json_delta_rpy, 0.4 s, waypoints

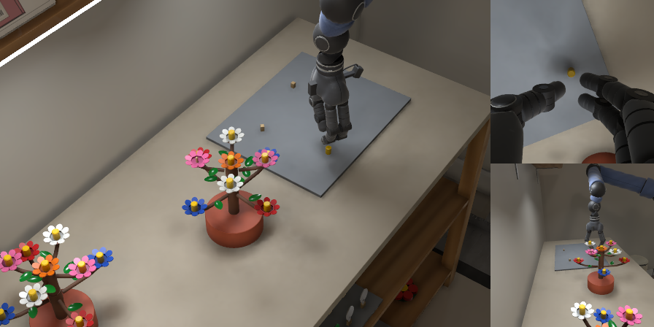R 669 -209 88, -2 2 -100, -71 71 3, 17, tips 0 -20 177, 15 19 178, -15 19 178. Base. Camera 306 1153 1390, 27 -65 -71, -93 -36 -3

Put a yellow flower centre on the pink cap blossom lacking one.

{"arm": {"position": {"x": 0.8, "y": 0.9, "z": -8.9}, "rotation": {"roll": -0.2, "pitch": 0.0, "yaw": 5.1}, "thumb": {"thumb_x": 0.0, "thumb_y": 0.2, "thumb_z": -0.3}, "index": {"index_x": 0.0, "index_y": -0.1, "index_z": -0.7}, "middle": {"middle_x": 0.0, "middle_y": 0.7, "middle_z": 0.1}}}
